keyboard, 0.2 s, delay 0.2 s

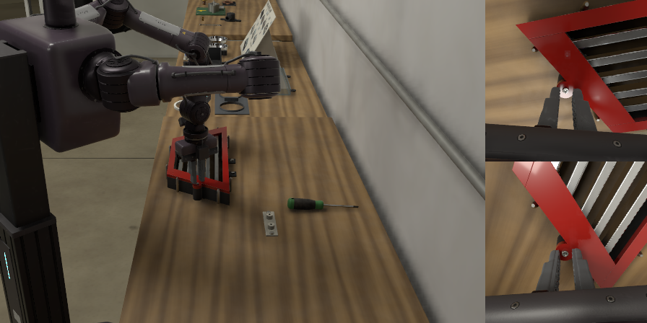R -111 777 1436, 2 100 0, 84 -2 55, 15. L -129 772 1817, 0 100 0, -22 0 -97, 15. Base. Camera 845, 1 45 89, 100 -2 0

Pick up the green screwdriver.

R> d28 r3 s6 k1 q6 l4 z37 L> a9 r45 w6
